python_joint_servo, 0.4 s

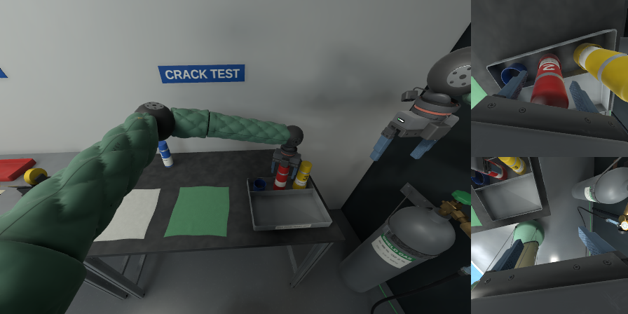R joints 98 90 -79 133 -77 104 -135, 480 -478 401, 0 0 -100, 0 -100 0, 110. L joints 89 1 -104 85 90 -76 56, 703 -272 118, 0 0 -100, -48 -88 0, 85. Torso joints 745. Base. Camera 148 -13 694, 77 -4 -64, -6 -100 0
right.servo_j([1.711, 1.578, -1.371, 2.328, -1.342, 1.816, -2.364])
right.gripper.move(0.110)
left.servo_j([1.550, 0.012, -1.814, 1.483, 1.567, -1.321, 0.978])
left.gripper.move(0.085)
torso.move(0.745)
base.move(0.000, 0.000, 0.000)

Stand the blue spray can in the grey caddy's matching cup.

right.servo_j([1.709, 1.580, -1.373, 2.331, -1.345, 1.812, -2.364])
left.servo_j([1.613, 0.028, -1.771, 1.514, 1.620, -1.369, 0.981])
torso.move(0.747)
